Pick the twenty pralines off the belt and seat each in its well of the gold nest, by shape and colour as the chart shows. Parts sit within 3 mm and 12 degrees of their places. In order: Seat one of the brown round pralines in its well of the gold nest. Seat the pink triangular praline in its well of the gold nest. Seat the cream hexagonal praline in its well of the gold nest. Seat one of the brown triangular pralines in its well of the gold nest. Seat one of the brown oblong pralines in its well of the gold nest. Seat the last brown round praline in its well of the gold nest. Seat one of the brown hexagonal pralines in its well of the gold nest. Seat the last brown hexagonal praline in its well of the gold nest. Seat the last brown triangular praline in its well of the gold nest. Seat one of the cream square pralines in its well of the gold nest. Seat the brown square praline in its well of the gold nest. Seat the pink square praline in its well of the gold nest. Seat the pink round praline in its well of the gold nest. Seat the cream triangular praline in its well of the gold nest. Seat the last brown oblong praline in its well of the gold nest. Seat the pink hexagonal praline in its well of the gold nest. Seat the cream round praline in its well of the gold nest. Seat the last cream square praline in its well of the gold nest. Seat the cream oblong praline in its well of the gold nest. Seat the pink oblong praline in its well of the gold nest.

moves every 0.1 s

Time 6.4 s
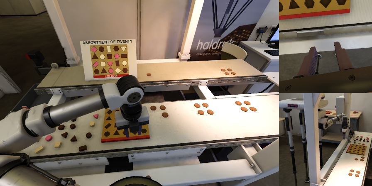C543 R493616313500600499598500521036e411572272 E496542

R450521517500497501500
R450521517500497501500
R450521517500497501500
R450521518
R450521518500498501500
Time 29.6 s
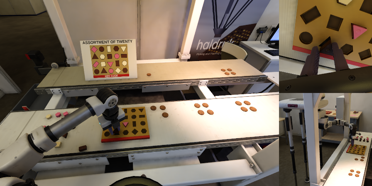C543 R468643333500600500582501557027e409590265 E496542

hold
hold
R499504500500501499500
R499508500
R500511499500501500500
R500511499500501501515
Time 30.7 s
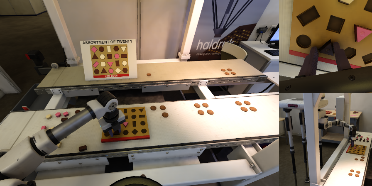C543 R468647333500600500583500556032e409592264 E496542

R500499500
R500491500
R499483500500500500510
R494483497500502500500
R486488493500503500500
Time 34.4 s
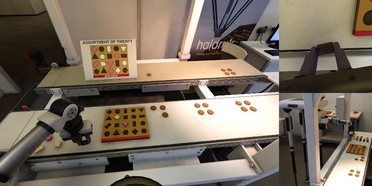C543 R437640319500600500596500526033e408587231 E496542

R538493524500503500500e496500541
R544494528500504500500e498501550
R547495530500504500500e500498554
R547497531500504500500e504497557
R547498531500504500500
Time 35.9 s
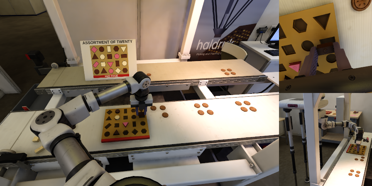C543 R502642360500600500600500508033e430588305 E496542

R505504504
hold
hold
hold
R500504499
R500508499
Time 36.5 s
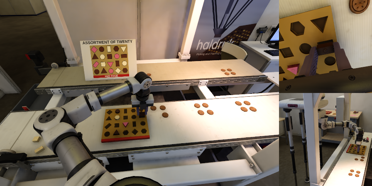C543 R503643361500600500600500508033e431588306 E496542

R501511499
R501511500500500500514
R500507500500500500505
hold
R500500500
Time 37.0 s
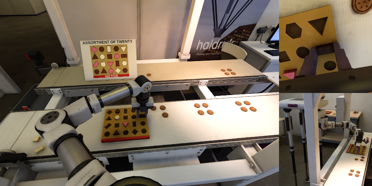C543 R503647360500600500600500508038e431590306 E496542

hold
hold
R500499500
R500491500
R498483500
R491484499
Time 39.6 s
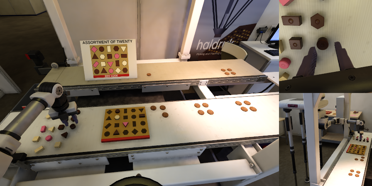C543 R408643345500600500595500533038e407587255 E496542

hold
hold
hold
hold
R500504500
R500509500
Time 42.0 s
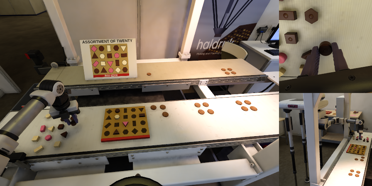C543 R415638343500600500594500533026e407584253 E496542

R549494488
R554497487
R556501486
R555501487
R551504488
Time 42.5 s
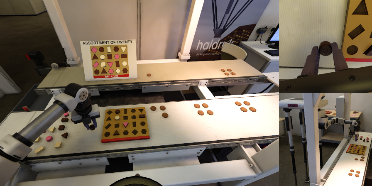C543 R442639336500600500594500533026e407587253 E496542

R544506490
R532509493
R521511495
R511508497
R504503499
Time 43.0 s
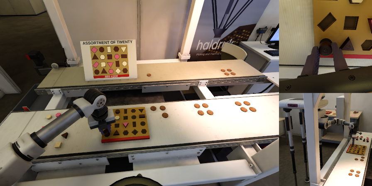C543 R457643333500600500594500533026e408589257 E496542

hold
hold
R500504500
R500508500
R500511500
R500511500501500500506
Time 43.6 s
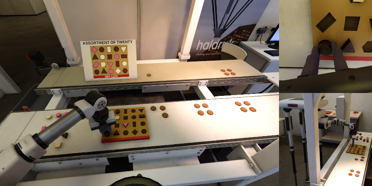C543 R457646333500600499594500533026e408590257 E496542

R500508500
hold
hold
hold
hold
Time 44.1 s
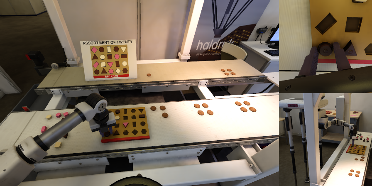C543 R457648333500600500594500533032e408591256 E496542

R500498500
R500491500
R498483501500498500503
R492483505499493500500
R485488511499488500500
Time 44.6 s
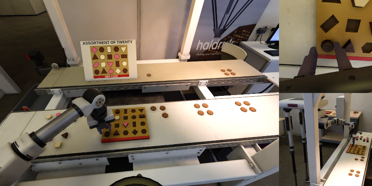C543 R456643334500600500593500537035e408588257 E496542

R475492518500486500500
R465494524500485500500
R458496529500484500500
R455498532500484501500e502501513
R453499534500485501500e503501517
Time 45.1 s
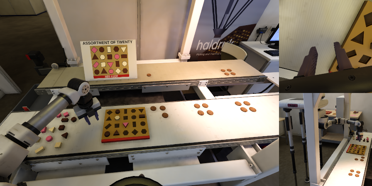C543 R435640348500600499578500563035e408587261 E496542

R452501534500485500500
R452502534500485501500
R454503534501485501500
R458505530501485501500
R463507526500485501500
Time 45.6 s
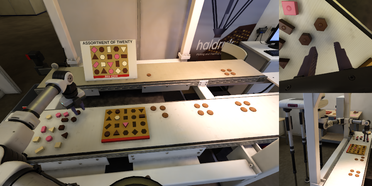C543 R412641365501600499558500582035e411586274 E496542

R473510520500485501500
R482512514501486501500
R491509506501491501500
hold
hold
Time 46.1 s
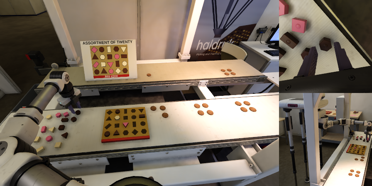C543 R405645370500600500544500590035e414587280 E496542

hold
hold
R500505501
R500510501
R500513500
R500511500
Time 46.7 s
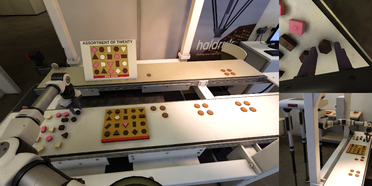C543 R405648370500600500544500590035e414588280 E496542

R500507500
hold
hold
R500500500500500500488
hold
hold
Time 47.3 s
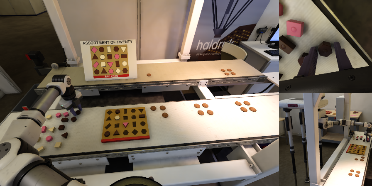C543 R405650370500600500544500590030e414589280 E496542

hold
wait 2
R500498500500500500496
R500489500
R501479499
R508479497500501500500
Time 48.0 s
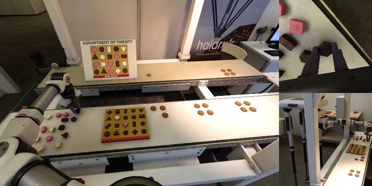C543 R406646370500600500544500590025e414587280 E496542

R516486495500502500500
R528492491500504500500
R537493488500505500500
R545494485500507499500e496503488
R549495484499508499500e497503490
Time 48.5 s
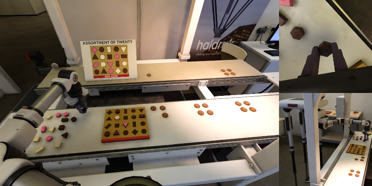C543 R421640365500600500551500586025e412586275 E496542

R552496484499508499500e498503493
R552497483499508500500
R552498483500508500500
R552499483500507499500
R552499483500507499500
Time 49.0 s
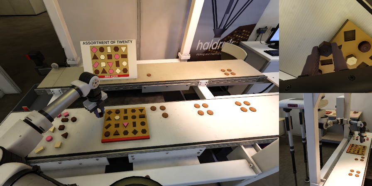C543 R448639356499600500562500578025e411586273 E496542

R552500483499508499500
R552500483499508499500
R552501484500508499500e507505517
R552502484500508500500e507506518
R551502483500508500500e510505522
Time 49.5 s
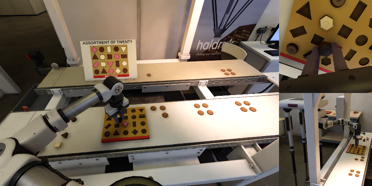C543 R475640347500600500573500569025e414587280 E496542

R551502483500508500500
R550504483500507499500
R546505485499507499500
R539506487499506500500
R529507491500504500500
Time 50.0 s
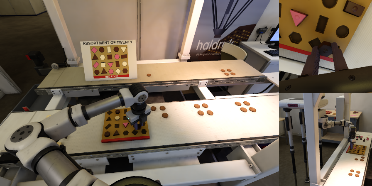C543 R500642338500600500581501559025e421589294 E496542

R520507494500503499500
R510505497
hold
hold
hold
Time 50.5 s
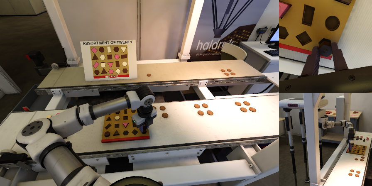C543 R505644337500600500583500556025e424590297 E496542

R500504499
R499508499
R499511500
R500512500501500501514
R500508500500500501506
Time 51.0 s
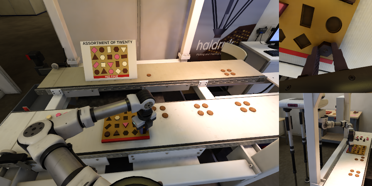C543 R505649336500600500583500556025e424592297 E496542

R500503500500500500500
hold
R500500500
hold
R500498500
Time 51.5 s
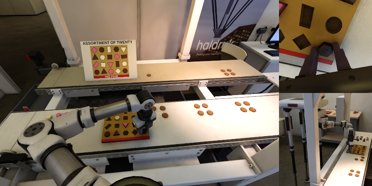C543 R505649336500600500583500557031e424592297 E496542

R500491500
R499483500500500500504e499495500
R492484502500499500500
R483490504500497500500
R471494506500496500500
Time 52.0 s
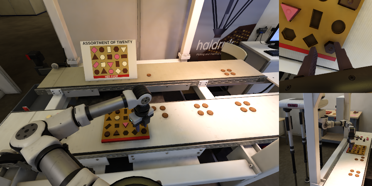C543 R500643338500600500581500559035e422589294 E496542

R463495507500495500500
R455496509500493500500
R450497510500492500500e484500467
R448497510500492500500e487501469
R448498510500492500500
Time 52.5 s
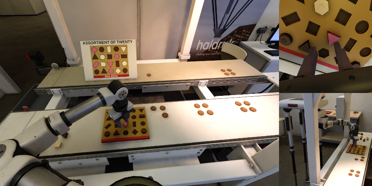C543 R475640343500600500573500569035e413588279 E496542

R448498511500492501500
R448499511500492501500
R448500510500492500500
R448500510500492500500
R448500510500493501500
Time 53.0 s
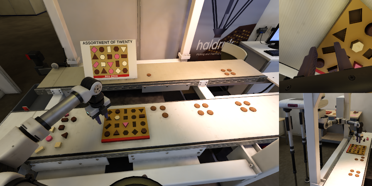C543 R448640348501600500562500578035e410586267 E496542

R448501511500493501500e498501491
R448503510500492500500
R448503510500492500500
R448503510500492501500
R449504510500492501500
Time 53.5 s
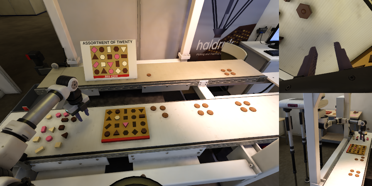C543 R420641354500600499550500586035e409586264 E496542

R454505509501493501500
R461506508501494501500
R471508507500496500500
R481509505500497500500
R490506502
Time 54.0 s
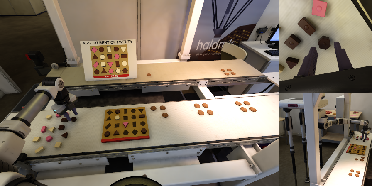C543 R404645357501600500543500590035e410587267 E496542

hold
hold
hold
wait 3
R501500500
hold
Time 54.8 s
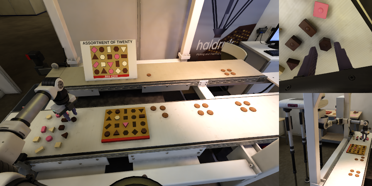C543 R404645357500600500543500590035e410587267 E496542

hold
hold
R500505500
R500510500500501500500
R500513500
R500511500
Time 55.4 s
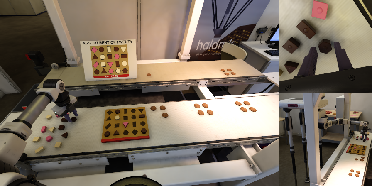C543 R404648357500600500544500590035e410589267 E496542

R500507500
hold
hold
R501500500500500500487
hold
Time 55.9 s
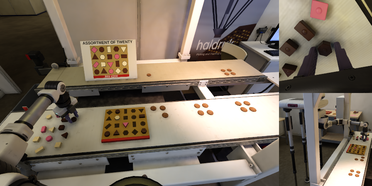C543 R404650358500600500544500590035e410589267 E496542

R500500499
hold
hold
hold
R500498501500500500496
R500489500
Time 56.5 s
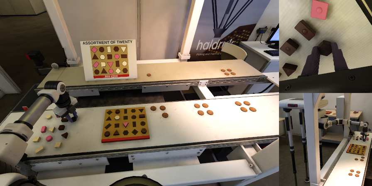C543 R404649357500600500544500590025e410589267 E496542

R501480500e499492500
R508479501500501500500e500494502
R518483504500503500500
R531489506500506500500
R541493507500507500500
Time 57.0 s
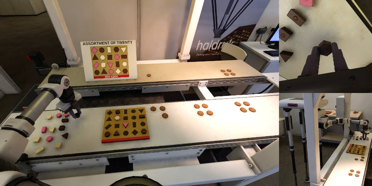C543 R414642359500600500549500587025e410587268 E496542

R549493509500508500500
R554494510500509500500
R557496510500510500500
R557498509500510499500
R557499510500510499500
